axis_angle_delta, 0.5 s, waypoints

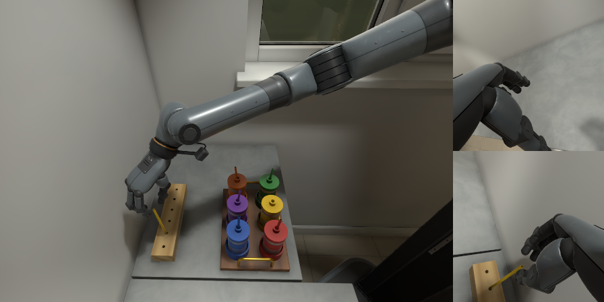R 659 -456 198, 7 2 -100, 96 25 7, 24, tips 17 26 123, 25 67 124, 6 67 124, -13 40 67. L 429 85 303, 0 0 -100, -100 0 0, 96, tips 17 13 122, 29 -106 123, 6 -107 125, -18 -107 121. Base. Camera 661 -81 686, -35 -64 -69, -87 49 -1

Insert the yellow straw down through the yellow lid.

right position: -0.2 -0.2 -3.8; rotation: -0.99 -0.16 0.00 0.5; gripper: 0.8; thumb: 0.0 0.8 0.0; index: 0.0 -0.8 0.0; middle: 0.0 -1.0 0.0; ring: 0.0 -0.1 -0.1
left position: 0.0 0.0 0.0
base: 0.0 0.0 0.0
